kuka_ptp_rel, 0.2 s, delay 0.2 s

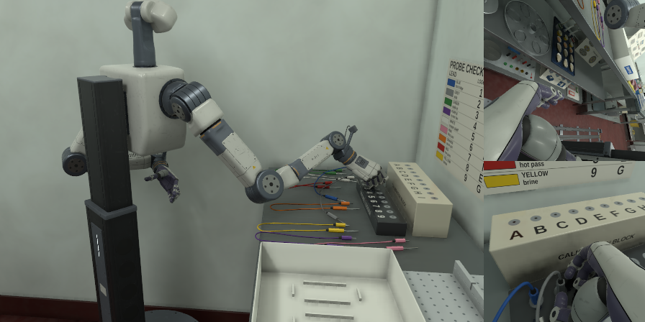R joints 24 32 0 84 -6 -74 96, 641 -536 56, 58 0 -82, 4 -100 3, 11, tips 18 28 106, 18 65 108, 6 44 74, -10 41 64, -21 39 59. L joints -35 16 -11 125 79 -93 18, 99 27 15, -83 -56 -3, -51 73 46, 96, tips 15 12 123, 21 -106 124, 4 -106 125, -13 -107 122, -28 -104 102. Torso joints 769. Base. Camera -656 -1246 591, 64 70 -31, 74 -67 1

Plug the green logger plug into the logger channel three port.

R: PTP_REL {A1 0.73, A2 4.07, A3 -1.12, A4 4.13, A5 7.08, A6 -2.06, A7 -7.44}
R: GRIP(11.7)
R: SET_ring({ring_x 0.0, ring_y -0.9, ring_z 0.7})
L: PTP_REL {A1 0.01, A2 -0.01, A3 -0.01, A4 0.12, A5 -0.02, A6 -0.02, A7 0.14}
